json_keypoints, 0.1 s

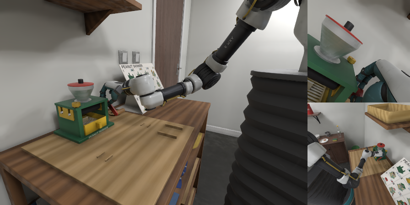R 402 -597 112, 26 -53 -81, 33 -74 59, 15, tips 15 31 124, 24 60 125, 6 62 125, -10 43 56, -22 41 51. Base. Camera 572 45 303, -53 -79 -29, -83 55 2
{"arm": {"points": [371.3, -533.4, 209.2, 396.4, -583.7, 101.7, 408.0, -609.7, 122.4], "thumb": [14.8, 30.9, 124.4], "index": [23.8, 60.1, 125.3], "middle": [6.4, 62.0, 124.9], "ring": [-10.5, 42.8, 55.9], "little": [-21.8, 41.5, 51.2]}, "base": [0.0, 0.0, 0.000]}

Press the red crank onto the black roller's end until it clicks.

{"arm": {"points": [374.5, -532.1, 210.1, 404.4, -586.2, 106.7, 411.1, -601.0, 118.4], "thumb": [18.1, 62.9, 110.4], "index": [21.2, 46.4, 120.0], "middle": [5.7, 49.7, 119.6], "ring": [-10.7, 43.2, 55.6], "little": [-21.4, 41.4, 51.2]}, "base": [0.2, 0.0, 0.000]}
